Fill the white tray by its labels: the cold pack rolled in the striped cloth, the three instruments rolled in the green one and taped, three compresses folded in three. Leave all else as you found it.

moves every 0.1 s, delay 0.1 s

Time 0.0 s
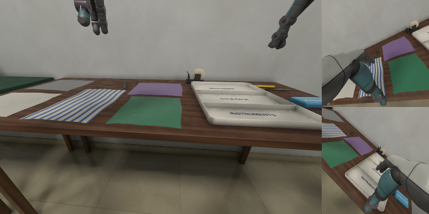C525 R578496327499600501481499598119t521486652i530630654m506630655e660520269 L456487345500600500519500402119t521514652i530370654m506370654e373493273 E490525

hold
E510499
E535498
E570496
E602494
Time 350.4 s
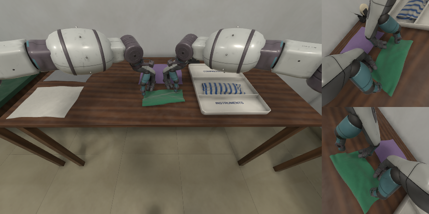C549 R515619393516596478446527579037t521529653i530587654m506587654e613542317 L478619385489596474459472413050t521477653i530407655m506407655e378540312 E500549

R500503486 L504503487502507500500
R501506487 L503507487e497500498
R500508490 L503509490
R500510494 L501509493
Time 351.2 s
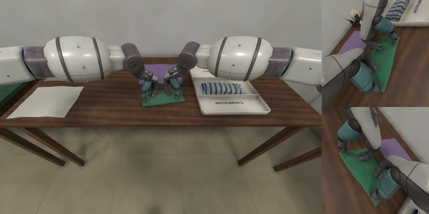C549 R516623384514597480447524581050t521523653i530593654m506593654e618545314 L481623377487597479448475418050t521477653i530407655m506407655e376542310 E500549

hold
hold
hold
R500501498 L500500499
R500501496 L500500497
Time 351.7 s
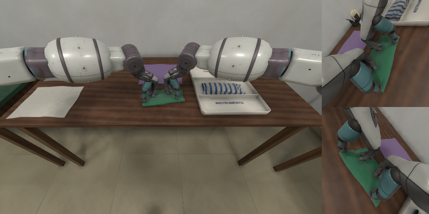C549 R516624384514597480447524581050t521523653i530593654m506593654e618545314 L481624377487597479448475418050t521477653i530407655m506407655e376543310 E500549

R500501494e502497499 L500500495
R500500493 L500500493
R500500491 L500500492
R500500490 L500500492
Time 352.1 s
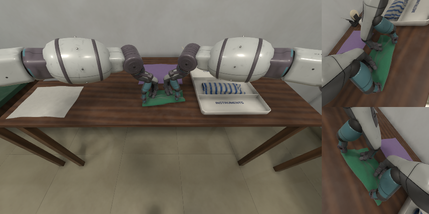C549 R516624382514597480447524581050t521523653i530593654m506593654e619544313 L481624375487597479448475418050t521477653i530407655m506407655e375543309 E500549

R501500490 L500500492
R500500490 L500500491
R500500490 L500500491e496498497
R499500490 L500500491e497496498
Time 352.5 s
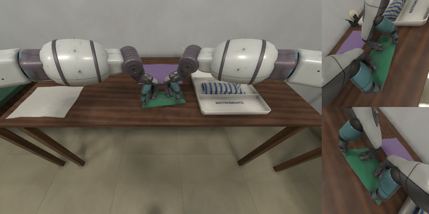C549 R516624378514597480447524581050t521523653i530593654m506593654e621544312 L481624371487597480448476418050t521477653i530407655m506407655e373543308 E500549

R500500490 L500500491
R501500490 L500500491500500500500
R500499491 L500500492i500500499
R500499492 L500500493
